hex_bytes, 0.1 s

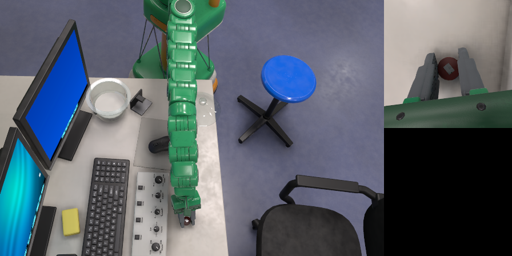R 128 1344 332, 13 86 -50, -97 0 -25, 29. Camera 1365, 10 88 47, 99 -11 0

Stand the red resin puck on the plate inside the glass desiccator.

8107FF7E3800800800FEF
